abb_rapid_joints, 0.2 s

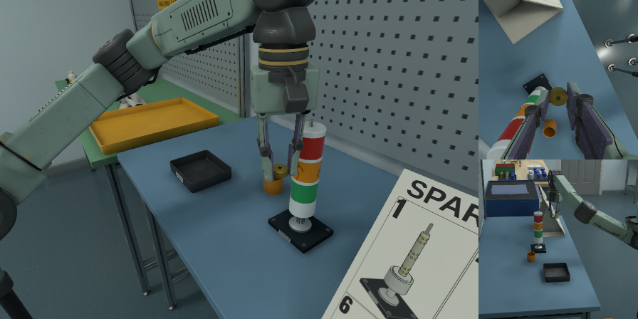R joints -34 118 74 85 63 106 46, 710 -131 213, 2 -1 -100, -96 26 -2, 26. Torso joints 602. Base. Camera 536 -465 429, 27 83 -49, 95 -32 -2
MoveAbsJ [-34.0,118.3,73.9,84.8,62.9,105.7,46.3], vmax, fine, tool0;
g_MoveTo 26.1;
Set_torso [602.0];
Set_base [0.0,0.0,0.0];

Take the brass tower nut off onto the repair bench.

MoveAbsJ [-35.2,113.5,75.1,93.0,65.6,102.0,50.4], vmax, fine, tool0;
g_MoveTo 19.9;
Set_base [-0.1,0.0,0.0];
